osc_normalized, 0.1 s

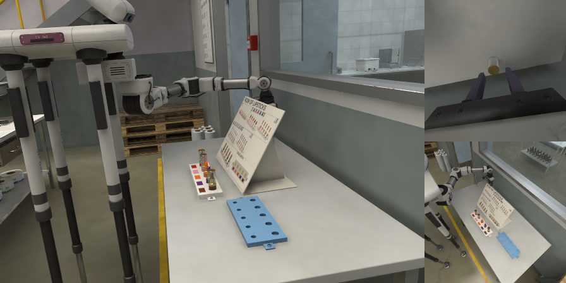R 855 155 80, 12 0 -99, 0 100 0, 44. Base. Camera 322 -1392 459, 14 95 -26, 98 -17 -7

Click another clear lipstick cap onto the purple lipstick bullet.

[0.003, -0.013, -0.025, 0.000, 0.000, 0.000, 0.20, 0.000, 0.000, 0.000]
